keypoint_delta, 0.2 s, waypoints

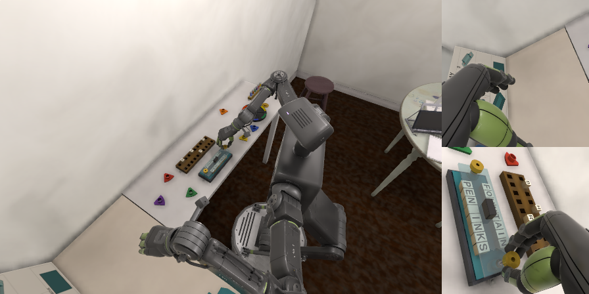R 24 1006 843, -2 100 0, -98 -2 -21, 16, tips 15 30 124, 24 61 126, 7 62 125, -10 42 56, -22 42 51. L -156 707 215, 0 100 0, 94 0 -33, 96, tips 15 12 123, 21 -106 124, 4 -106 125, -13 -107 122, -28 -104 102. Base. Camera 1087, 0 77 64, 100 0 0

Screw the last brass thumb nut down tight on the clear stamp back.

R500502499486499497514499503t502517495i498491497m500492497r500500500l500500501 L500500500 B500500500
